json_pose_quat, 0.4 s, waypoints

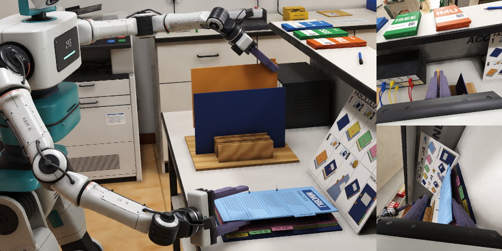R 660 -275 77, 65 75 -13, 6 -21 -98, 74. L 731 381 271, 70 19 -69, 26 -97 0, 4. Base. Camera 745 -1694 786, -14 93 -33, 99 14 -4
{"right": {"position": [0.660, -0.275, 0.077], "rotation": [0.596, -0.724, 0.197, -0.287], "gripper": 0.074}, "left": {"position": [0.731, 0.381, 0.271], "rotation": [0.053, -0.911, -0.120, -0.392], "gripper": 0.004}, "base": [0.000, 0.000, 0.000]}

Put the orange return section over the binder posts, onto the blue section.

{"right": {"position": [0.662, -0.304, 0.080], "gripper": 0.079}, "left": {"position": [0.732, 0.379, 0.372], "rotation": [0.051, -0.912, -0.120, -0.390], "gripper": 0.000}}
